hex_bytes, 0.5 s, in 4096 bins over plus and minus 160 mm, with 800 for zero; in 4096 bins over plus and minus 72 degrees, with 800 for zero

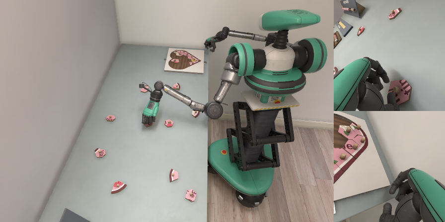R 332 1073 1750, -1 100 3, -60 -3 80, 10, tips 18 29 106, 18 65 108, 7 44 74, -10 40 66, -21 40 59. L -100 1094 1021, 0 100 2, 45 -1 89, 11, tips 18 -28 106, 18 -66 108, 6 -43 74, -10 -40 66, -21 -39 59. Base. Camera 1942, 0 70 71, 100 0 0

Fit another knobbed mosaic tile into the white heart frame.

800800800800800800E42800800800800800800800800800800800800800800800820803901800800800E1F800800800800800800800800800800800800800800800800800800
